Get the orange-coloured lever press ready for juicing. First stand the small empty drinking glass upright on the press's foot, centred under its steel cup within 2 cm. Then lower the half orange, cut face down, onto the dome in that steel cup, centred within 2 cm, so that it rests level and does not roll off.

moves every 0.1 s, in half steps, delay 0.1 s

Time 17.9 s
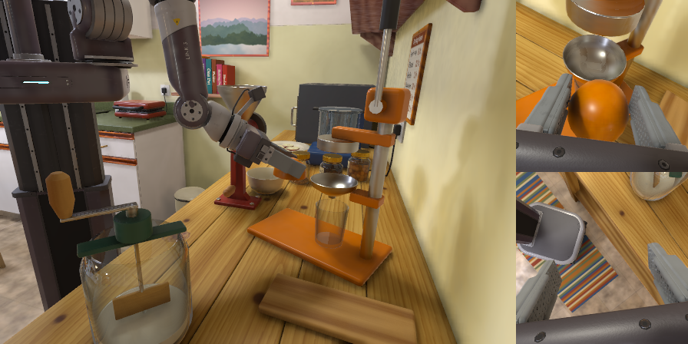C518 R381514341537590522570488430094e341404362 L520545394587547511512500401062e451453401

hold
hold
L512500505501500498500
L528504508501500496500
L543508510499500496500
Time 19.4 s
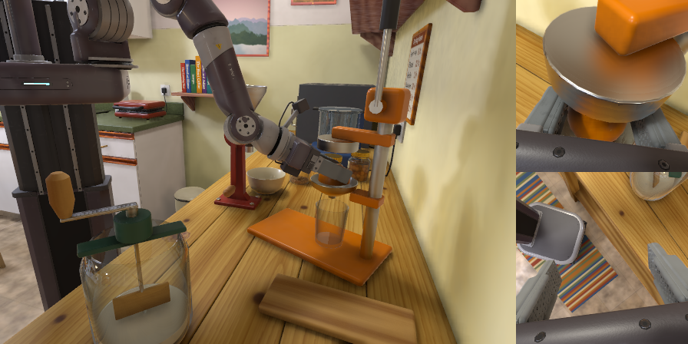C518 R381514341538590522570488430094e341404362 L544550399590541513514500401062e460467406

L498512501
hold
hold
hold
L497500503500500500503
hold
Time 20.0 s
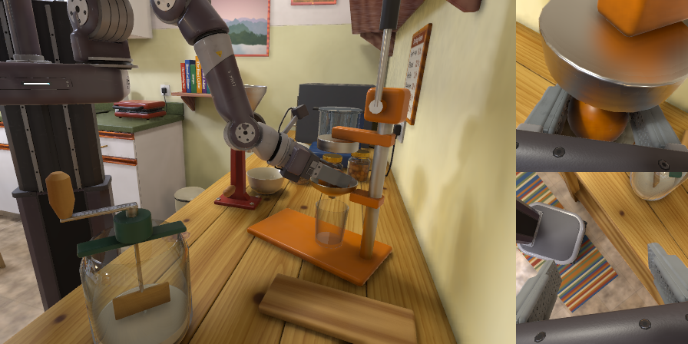C518 R381514341538590522570488430094e341404362 L544552399590541513514500401062e461469406

L498496501
L498488499
L496480499
L494478500
L481480499
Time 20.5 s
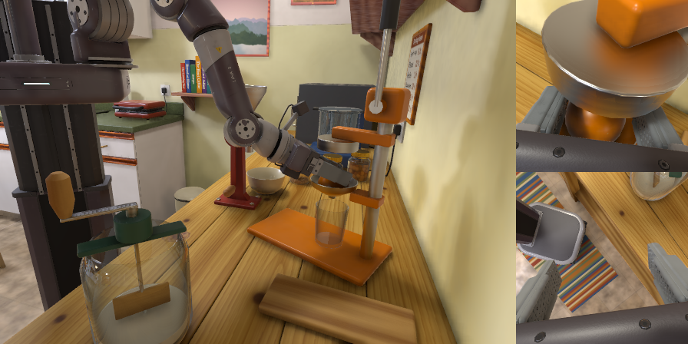C518 R381514341537590522570488430094e341404362 L544550399590541513514500401065e460467406

L460486498499500502500
L440488495499500504500
Re502500499 L424488491500500506500e478458484
Re502498499 L420486491500500506500e484454475
Re502498499 L422484492499500504500e477458480
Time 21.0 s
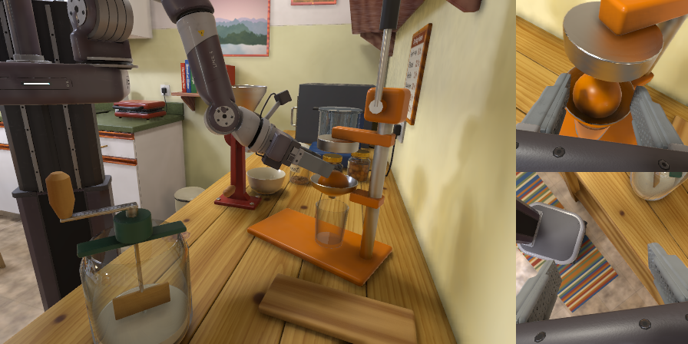C518 R381514341537590522570488430094e341404362 L532546397589544513514500401065e455458404

L436488494499500504529
L453490495499500504500
L472496498
L487500500
hold
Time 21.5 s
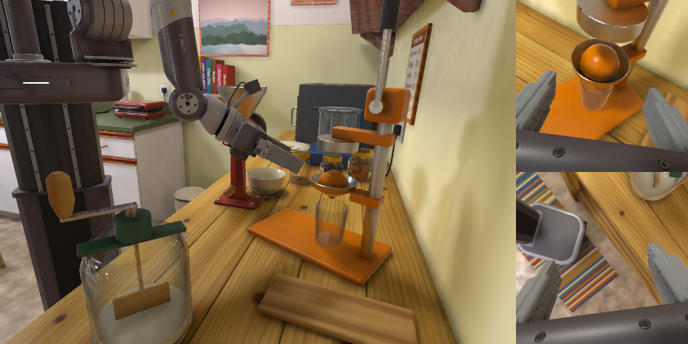C518 R381514341537590522570488430094e341404362 L518542395587547512513500401094e449450401

hold
hold
hold
hold
hold
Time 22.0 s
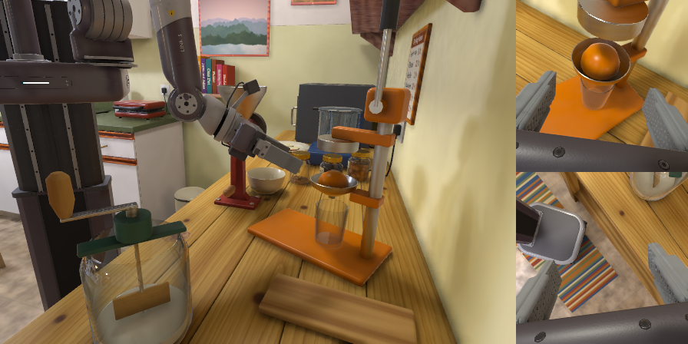C518 R381514341538590522570488430094e341404362 L517543395587547512514500401094e449450401

hold
hold
hold
hold
hold
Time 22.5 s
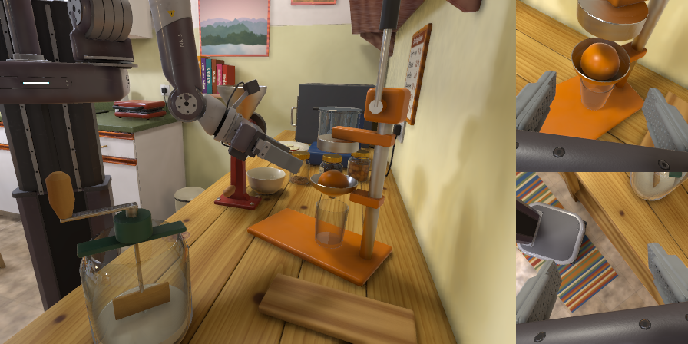C518 R381514341538590522570488430094e341404362 L517543395587547512514500401094e449450401

done
